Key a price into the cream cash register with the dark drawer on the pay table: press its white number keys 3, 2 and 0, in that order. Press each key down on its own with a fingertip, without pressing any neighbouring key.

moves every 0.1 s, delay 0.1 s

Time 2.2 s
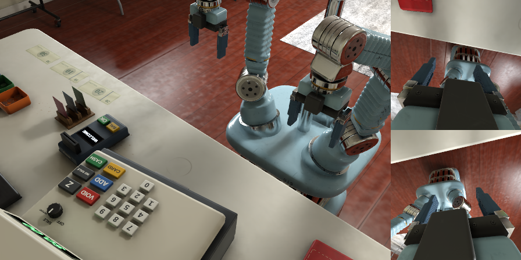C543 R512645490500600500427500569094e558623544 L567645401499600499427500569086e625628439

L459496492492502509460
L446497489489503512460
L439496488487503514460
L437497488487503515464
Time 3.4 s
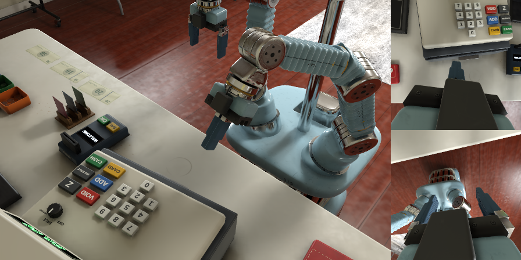C543 R512645490500600500427500569094e559623544 L503645388451578461437498577000e596635439

R501498501 L442501489487504514500
L449501490489503513500
L459501492491502511500
L469500494493502509500
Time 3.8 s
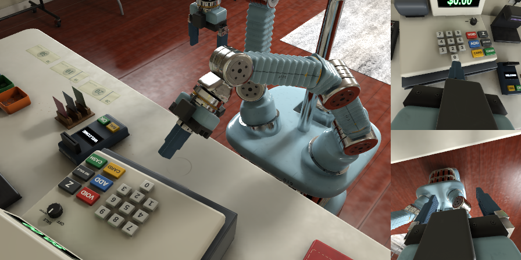C543 R512645490500600500427500569094e559623544 L481646385437562453440500580000e586641439

L481499496495501506500
L490498498497501504500
L497498499
L499499500
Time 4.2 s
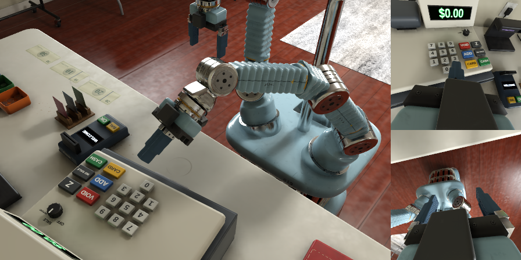C543 R512645490500600500427500569094e559623544 L474646383432555451441500581000e584643439

hold
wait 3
L502497500
hold
hold
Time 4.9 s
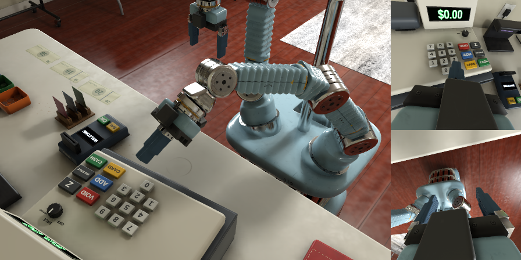C543 R512645490500600500427500569094e558623544 L474646383432554451442500581000e584643438

hold
L490504492498500502500
L479510483495500505500
L471519476494500507500
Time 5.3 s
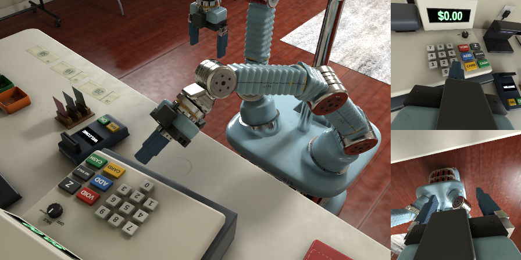C543 R512645490500600500427500569094e559623544 L470648380430551450442500581000e581645437

L472521477494500507500
L481523485496500505500
L492520494
L500513500
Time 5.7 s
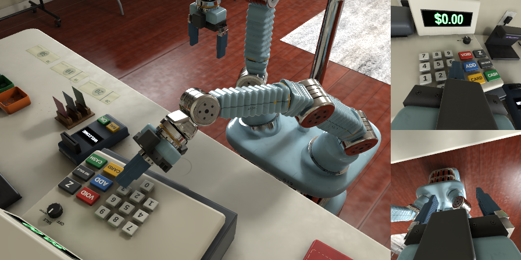C543 R512645490500600500427500569094e559623544 L462657374428544447441501581000e576650435

hold
L502493500
L505484498
L517484491
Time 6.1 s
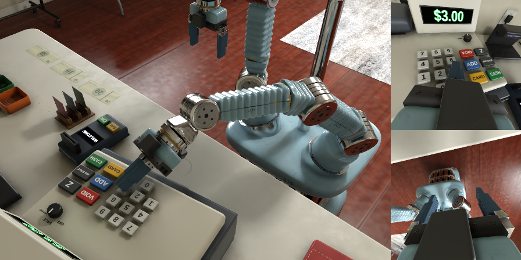C543 R512645490500600500427500569094e559623544 L462656374427544447441501581000e577650435

L527491484
L524504486
L512513493
L502514500
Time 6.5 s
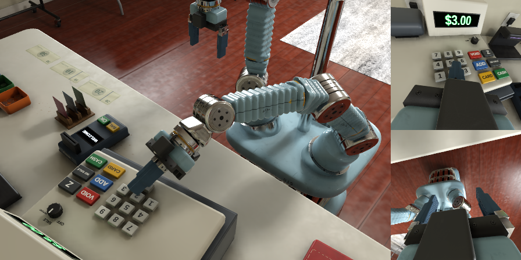C543 R512645490500600500427500569094e559623544 L470657369427544447442501581000e584645433

hold
L501493502
L503484504
L509484515
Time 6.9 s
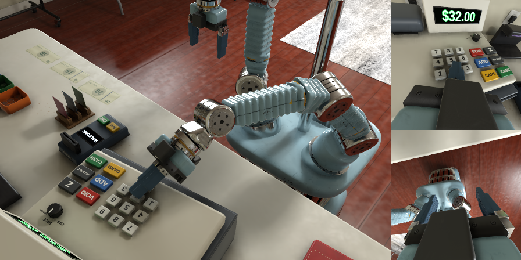C543 R512645490500600500427500569094e558623544 L470656370427544447442501581000e584645434

L516491525
L514503522
L508513511
L502514501
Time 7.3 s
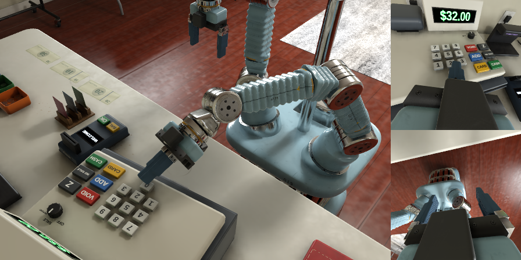C543 R512645490500600500427500569094e558623544 L474656377427544447442501581000e591638438

L501508500
hold
hold
hold
L502489501
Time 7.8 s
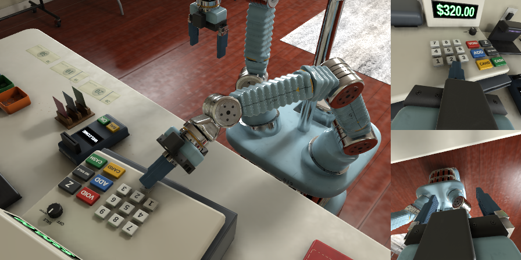C543 R512645490500600500427500569094e558623544 L474659377427544447442501581000e591638439

L504478503500500500540
L512465509500500500540
L521460516500500500540
L532459524500500500540
